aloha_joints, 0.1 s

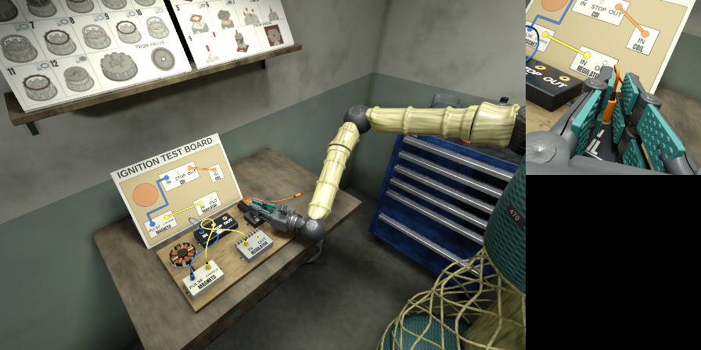R joints 76 36 69 101 -16 93 116, 877 -195 83, 93 -38 -1, -38 -93 0, 12. Torso joints 734. Camera 734 532 803, 12 -79 -61, -99 -12 -3
[1.331, 0.630, 1.200, 1.763, -0.281, 1.622, 2.025, 0.10, 0.734]

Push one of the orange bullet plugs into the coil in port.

[1.323, 0.627, 1.199, 1.756, -0.274, 1.612, 2.031, 0.00, 0.734]
